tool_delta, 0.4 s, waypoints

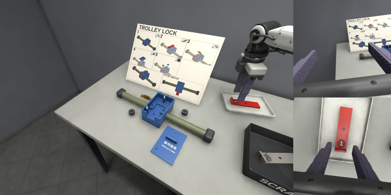R 414 393 443, 14 99 -4, -22 -1 -97, 51. L -430 195 253, 54 7 84, 84 -3 -54, 128. Base. Camera 1252, 0 68 73, 100 0 0

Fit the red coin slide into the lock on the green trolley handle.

R496499540501500499500 L500500500500500500500 B500500500
